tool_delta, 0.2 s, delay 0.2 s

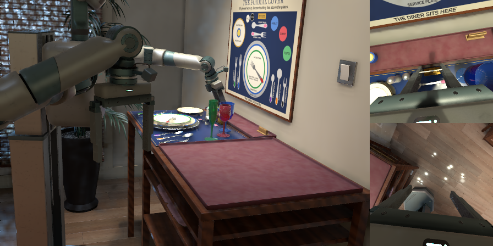R -135 311 885, 0 100 0, -75 0 -67, 128. L 224 446 2012, 40 91 13, 31 0 -95, 60. Base. Camera 532, 1 26 97, 100 -4 0

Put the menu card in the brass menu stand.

R500500500500500500500 L497497506500500499497 B500500500
